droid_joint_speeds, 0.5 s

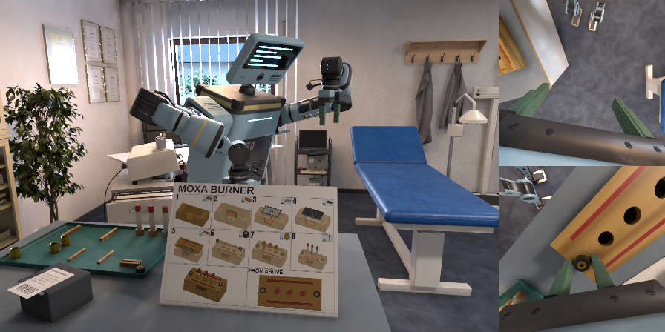R joints -14 111 10 126 -87 62 -46, 342 -397 100, 0 0 -100, 100 -1 0, 33. L joints 120 18 -69 91 105 -114 79, 428 60 373, 0 0 -100, 0 100 0, 110. Torso joints 478. Base. Camera 1073 -1267 512, -61 77 -21, 79 62 -1

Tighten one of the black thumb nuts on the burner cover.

[-0.02, -0.02, 0.03, 0.00, -0.02, 0.02, -1.98, 0.70, 0.00, 0.00, 0.00, 0.00, 0.00, 0.00, 0.00, 0.00, 0.000, 0.000, 0.000, 0.000]
